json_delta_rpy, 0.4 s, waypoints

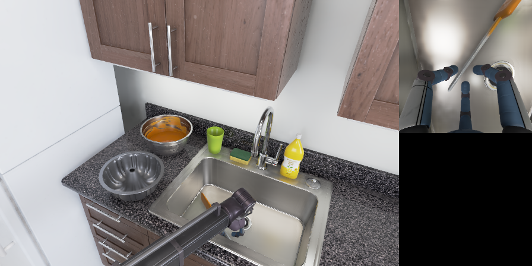R 775 -229 785, 11 20 -97, 87 -49 0, 33, tips 0 -25 147, 21 13 146, -21 12 146. Camera 92 -447 1759, 73 39 -56, 48 -88 1

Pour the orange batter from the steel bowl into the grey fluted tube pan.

{"arm": {"position": {"x": -0.1, "y": 0.0, "z": 45.6}, "rotation": {"roll": -0.1, "pitch": -0.4, "yaw": -0.1}, "grip": 0.24, "thumb": {"thumb_x": 0.0, "thumb_y": 0.4, "thumb_z": -0.9}, "index": {"index_x": -0.2, "index_y": -0.2, "index_z": 0.0}, "middle": {"middle_x": 1.4, "middle_y": -0.6, "middle_z": -0.3}}}
